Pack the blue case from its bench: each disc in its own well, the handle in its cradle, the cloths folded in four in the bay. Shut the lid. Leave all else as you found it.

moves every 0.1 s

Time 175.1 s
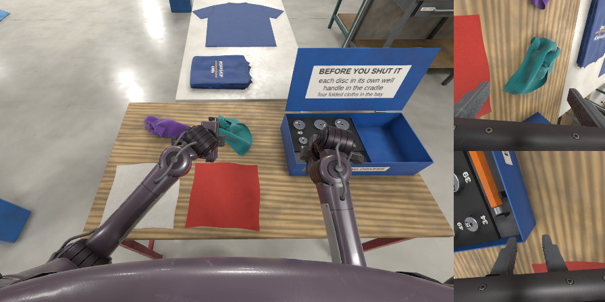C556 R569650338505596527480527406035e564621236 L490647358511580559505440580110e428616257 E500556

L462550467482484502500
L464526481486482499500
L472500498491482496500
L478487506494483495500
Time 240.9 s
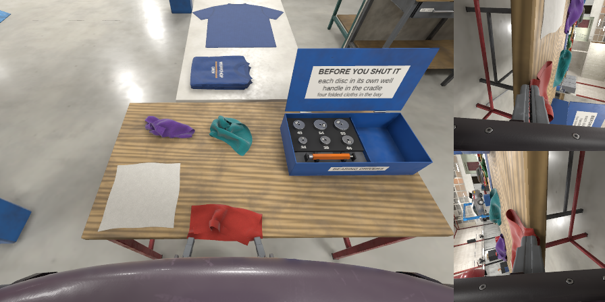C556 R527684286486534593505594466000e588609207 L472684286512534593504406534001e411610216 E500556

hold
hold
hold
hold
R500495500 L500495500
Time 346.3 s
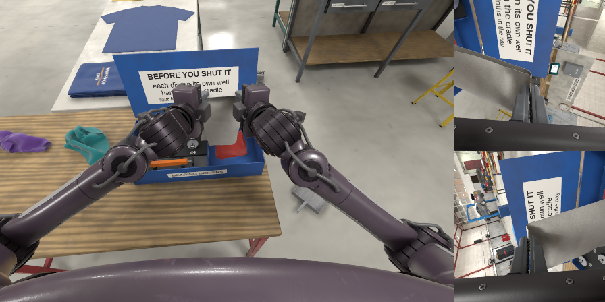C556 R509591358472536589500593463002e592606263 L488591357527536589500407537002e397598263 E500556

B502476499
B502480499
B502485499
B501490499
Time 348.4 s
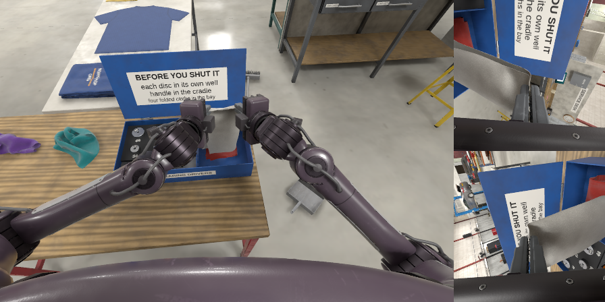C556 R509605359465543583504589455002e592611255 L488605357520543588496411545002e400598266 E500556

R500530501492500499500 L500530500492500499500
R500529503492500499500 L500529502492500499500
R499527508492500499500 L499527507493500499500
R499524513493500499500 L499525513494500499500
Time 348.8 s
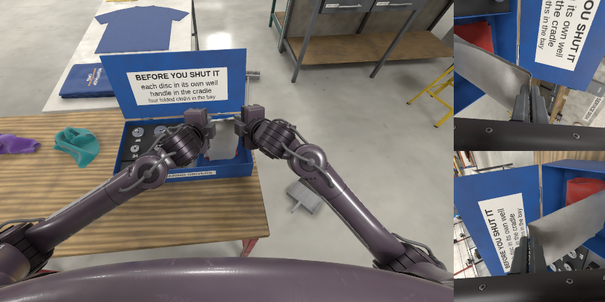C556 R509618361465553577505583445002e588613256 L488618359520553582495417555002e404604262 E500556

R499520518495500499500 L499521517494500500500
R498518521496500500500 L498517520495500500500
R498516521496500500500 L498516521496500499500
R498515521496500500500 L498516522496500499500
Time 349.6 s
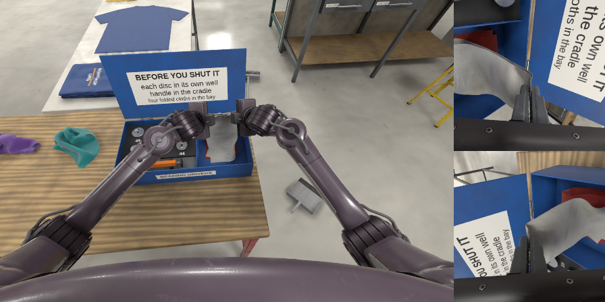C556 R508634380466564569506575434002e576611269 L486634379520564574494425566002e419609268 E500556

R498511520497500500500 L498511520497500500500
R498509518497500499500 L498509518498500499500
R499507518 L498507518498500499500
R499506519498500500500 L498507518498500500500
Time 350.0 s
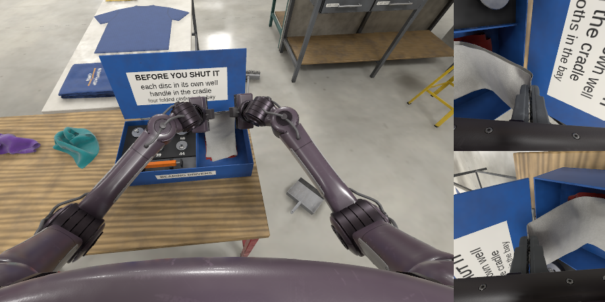C556 R507639390466567566506572431002e571608276 L485639388521567571493428570002e424607274 E500556

R499507519497500500500 L498506519498500500500
R498507519 L498506519497500500500
R499506518498500500500 L498507519497500500500
R498505518498500500500 L499506518498500500500
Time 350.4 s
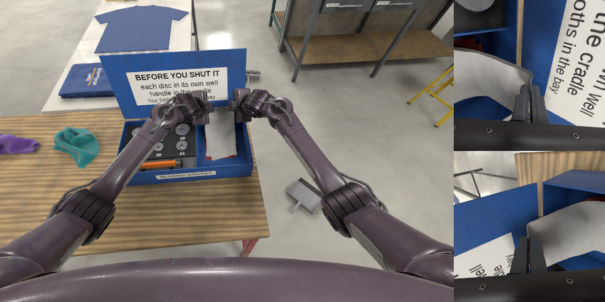C556 R506643399466570563506569428002e565603284 L485643397521570568493431573002e429604280 E500556

R499505517498500500500 L498505516498500500500
R499505513498500499500 L498504513
R500502506 L499502507
L500499501500500500500
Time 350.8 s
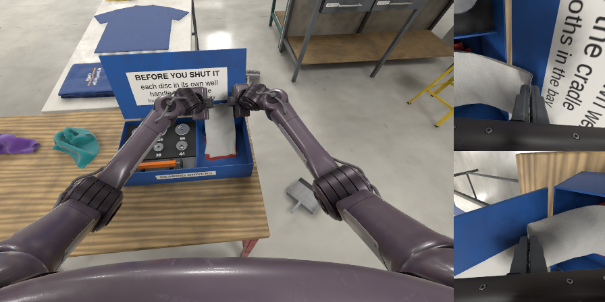C556 R505645405467571562507567426002e561598289 L484645403521571567493433574002e433601285 E500556

hold
hold
hold
L500500499
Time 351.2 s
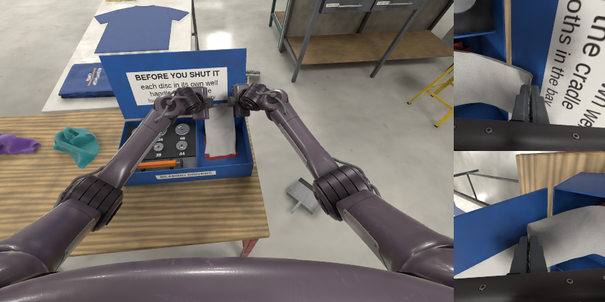C556 R505645405467571562507567426002e561598290 L484645403521571567493433574002e433601285 E500556

hold
R500498499
hold
R500501497498500500500 L500502497498500500500
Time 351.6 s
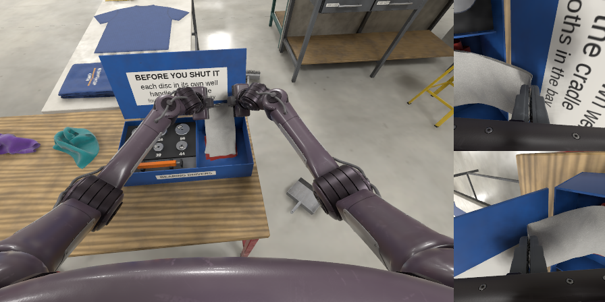C556 R505645405467571562507567426002e561598290 L484645403521571567493433574002e433601285 E500556

R501507496496500500500 L500507496496500500500
R501513495493500500500 L500512495493500499500
R501518492490500499500 L501518492490500499500
R501521489489500499500 L501521489489500499500
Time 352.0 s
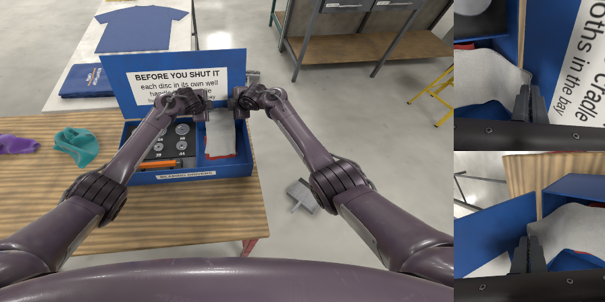C556 R505651403467578554508559420002e558595292 L484651401522578559493441580002e436600287 E500556

R501521486489500499500 L501521487489500499500
R501519483489500499500 L501520483489500499500
R502517481489500499500 L502518480489500499500
R502516478489500499500 L502516479489500499500
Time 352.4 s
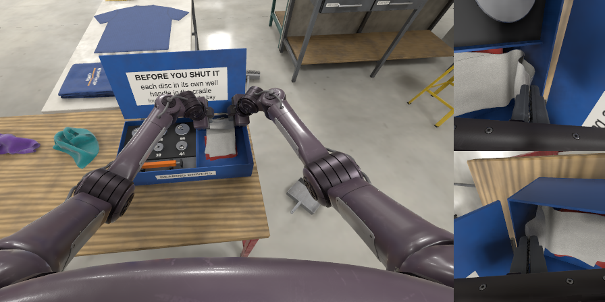C556 R506660397468586540508545411002e555592295 L485660395523586545492455589002e440599288 E500556

R502515478489500499500 L501515479489500499500
R502514478490500499500 L502514479490500499500
R502512479492500499500 L502512480492500499500
R502511479493500499500e496502498 L501511480493500500500
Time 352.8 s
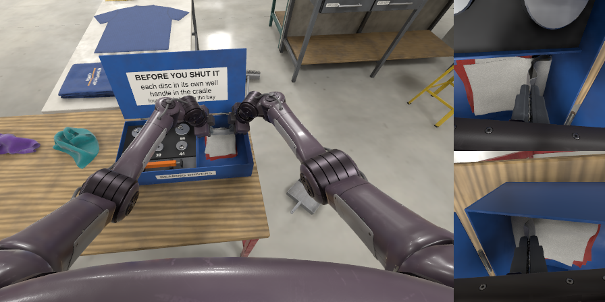C556 R506667388470591527509531405002e553591295 L485667386525591532491469595002e442599288 E500556

R502509479494500499500e497504497 L501510480494500500500
R502509479495500499500 L501509480494500499500
R503509480495500500500 L501509481495500499500
R502508480494500500500 L502509481495500500500
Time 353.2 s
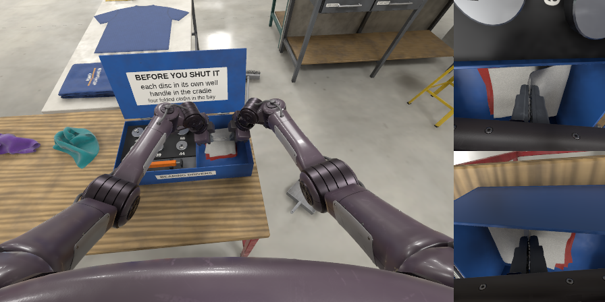C556 R507672380471594519509523403002e554595292 L486672379526594524491478597002e442601286 E500556

R502508481495500499500 L502509481495500500500
R501508481495500500500 L502507482495500499500
R502507482495500500500 L501507482495500499500
R501504487 L501505487
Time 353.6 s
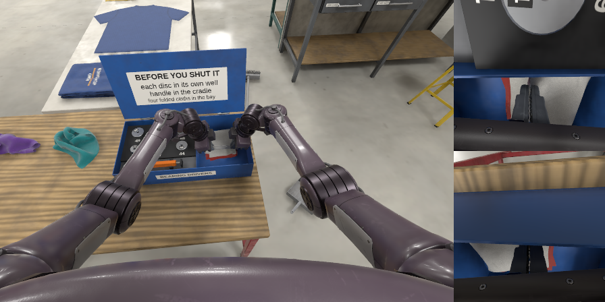C556 R508676373471595512509515402002e554598290 L486676371526595517491485598002e443604284 E500556

L500502494499500500500
hold
hold
R500499498
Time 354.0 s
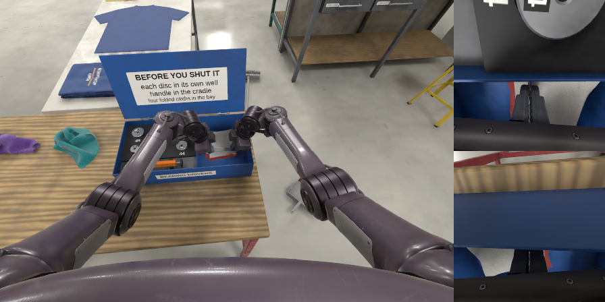C556 R508676372471595511509514401002e554598290 L486676370526595516491486599002e442604283 E500556

hold
hold
hold
hold
R501498497 L500498498
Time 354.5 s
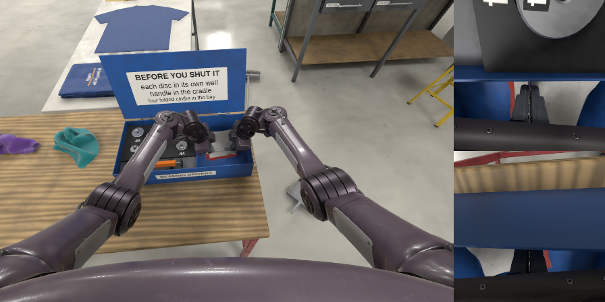C556 R508676372471595511509514401002e554598289 L486676370526595516491486599002e443604283 E500556

hold
R501498497
hold
L500499498
hold
R500498498500500500528 L500499498500500500528
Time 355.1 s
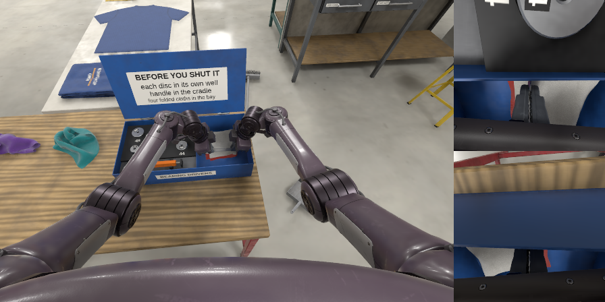C556 R508676371471595511509514401002e555599289 L486676370526595516491486599002e442604283 E500556

hold
R500499498
hold
hold
hold
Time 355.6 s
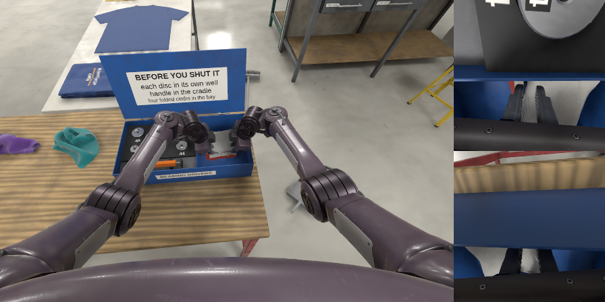C556 R508676371471595511509514401027e554599289 L486676370526595516491486599024e442604283 E500556

hold
hold
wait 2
R500493496 L501493496
R501488494 L501488494
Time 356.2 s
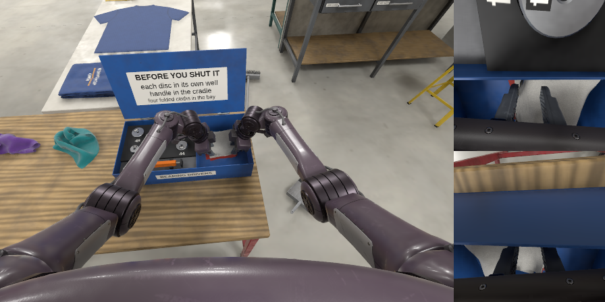C556 R508675371471595511509514401030e555599288 L487675369526595516491486599030e442604283 E500556

R502485492 L500485493
R501484492 L500483493
R501482494 L498482494501500500500
R501480494501500500500 L497480494502500500500
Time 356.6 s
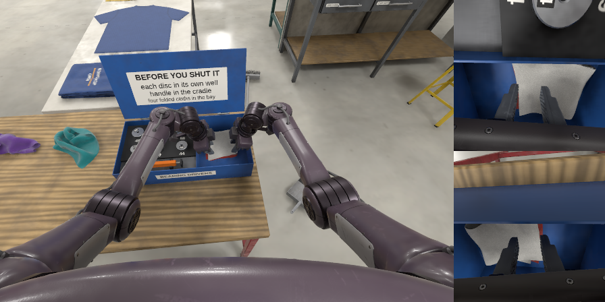C556 R508668369471595511509514401030e556602286 L486668367526595517491485598030e442606281 E500556

R502474494503500500500 L494474494503500500500e502504494
R505469493505500501500 L491469493504501501500
R509469491507500501500 L486469488507501501500
R514472487509500501500 L481472484509500501500
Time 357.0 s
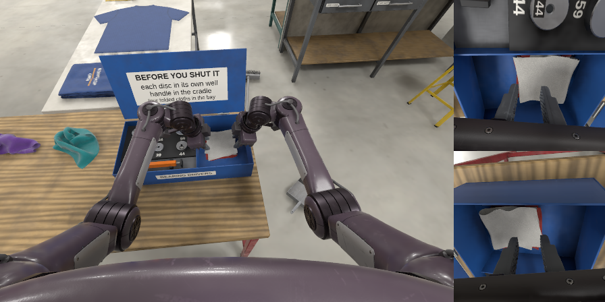C556 R511656366471594519508522403030e557606280 L482656364526594524492478597030e441610275 E500556

R516476484510500501500e507516477 L478477481509500501500
R517481484509500501500e508515477 L478481480509500501500
R514487487507500500500e508510483 L482486484507500501500
R510491491505499500500 L488491489505500500500
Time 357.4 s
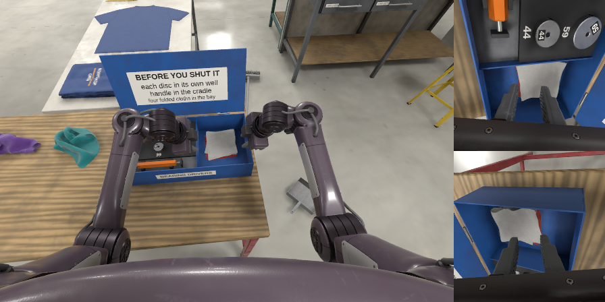C556 R517648361470590532508536407030e561613271 L473647357524590536492465593030e437615265 E500556

R505495496 L494496495503500500500
R502499499
hold
hold
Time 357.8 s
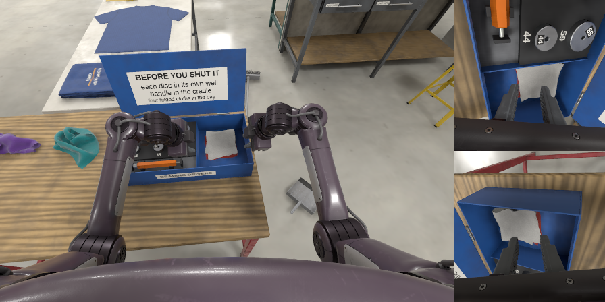C556 R519647360469589533509537408030e561614269 L471647356524589539492462592030e435616262 E500556

hold
B500503500
B500509501
B500515501
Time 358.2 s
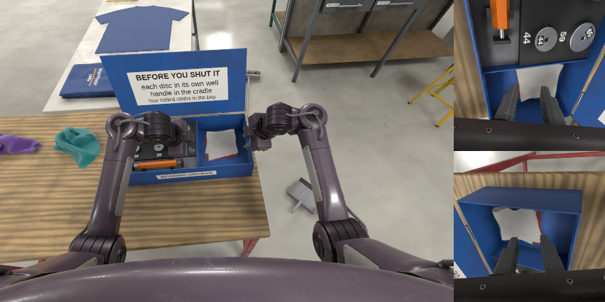C556 R518647360469589533509537408030e560614269 L471647355524589539492462592030e434616262 E500556

B499521502
B499527502
B499532503
B499537503
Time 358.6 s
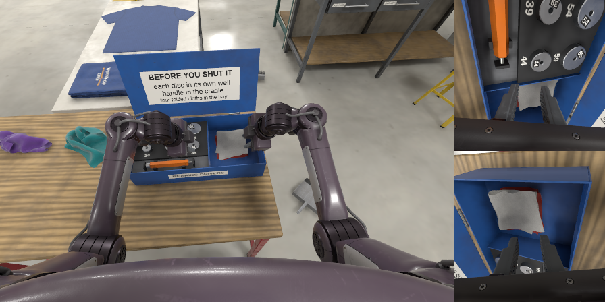C556 R518647360469589533509537408030e561614269 L471647355524589539492462592030e435616262 E500556

B499542504
B499547504
B498551504
B498554504
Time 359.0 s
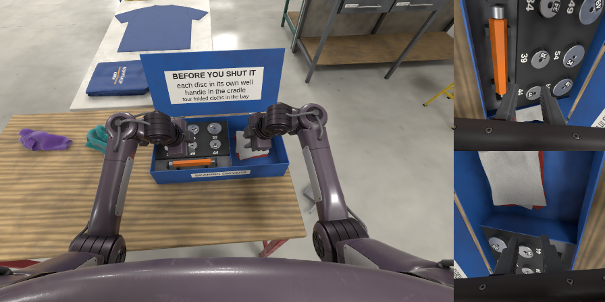C556 R518647360469589533509537408030e560614269 L471647355524589539492462592030e435616262 E500556

B498557505
B498560505
B498562505
B498563505
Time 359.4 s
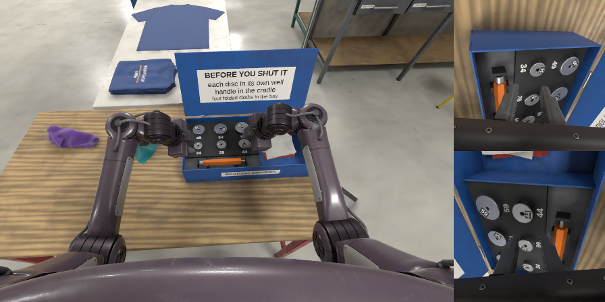C556 R519647360469589533509537408030e561614269 L471647355524589539492462592030e435616262 E500556

B498564506
B498565506
B498565505
B498564505
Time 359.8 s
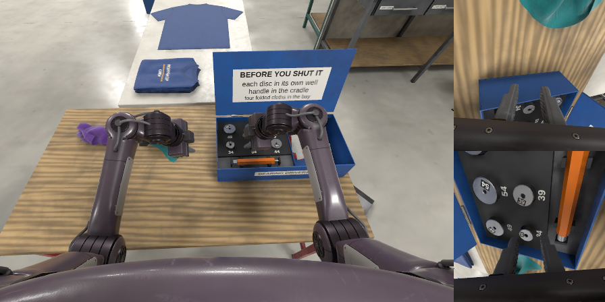C556 R519647360469589533509537408030e561614269 L471647355524589539492462592030e435616262 E500556

B498562505
B498560505
B499558505
B499555505
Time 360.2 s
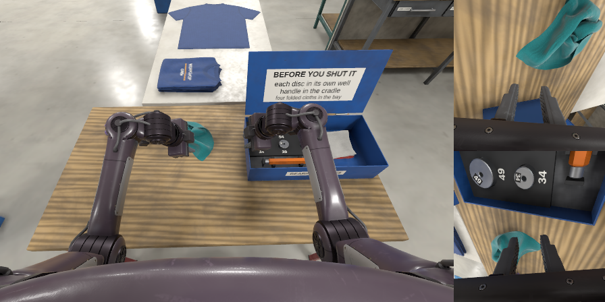C556 R519647360470589533509537408030e562614269 L472647355524589539492462592030e436616262 E500556

B498552504
B498548504
B499543504
B499538503
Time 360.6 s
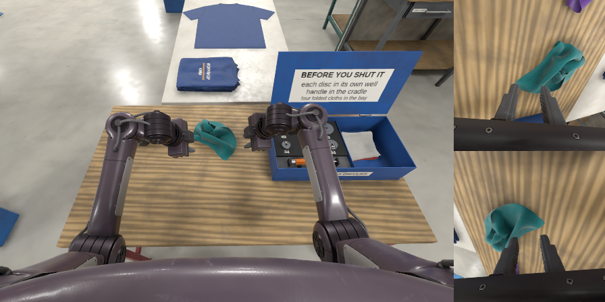C556 R519647360470589533509537408030e562614269 L472647355524589539492462592030e436616262 E500556

B499533503
B499528502
B499522502
B500516501
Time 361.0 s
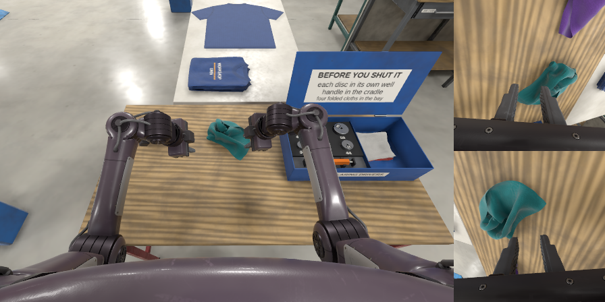C556 R519647360470589533509537408030e562614269 L472647355524589539492462592030e436616262 E500556

B500510501
R502499499
hold
hold
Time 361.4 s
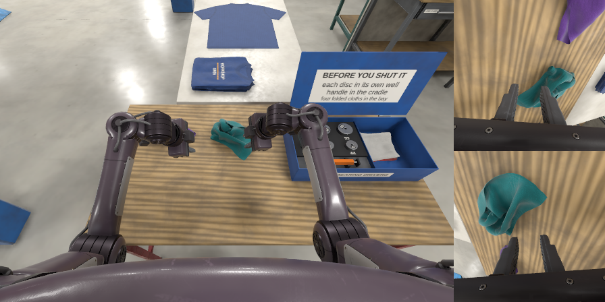C556 R519647360470589533509537408030e562614269 L472647355524589539492462592030e436616262 E500556

hold
hold
hold
R500501500499503499504
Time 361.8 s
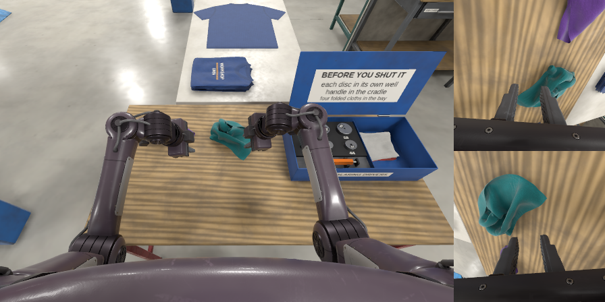C556 R519647360469589533509537408030e561614269 L471647355524589539492462592030e435616262 E500556

R501505501497506499500
R501508503495509499500
R500510504494511498500
R500512505494513497500
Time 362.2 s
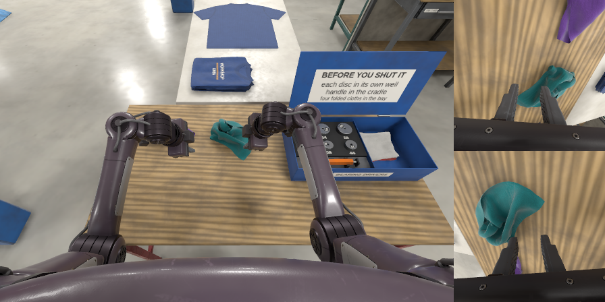C556 R519650361476592530497530405034e559613271 L471647355524589539492462592030e435616262 E500556

R500512505493514497500
R500512505493515498500
R500512504493515498500
R501512504493514497500
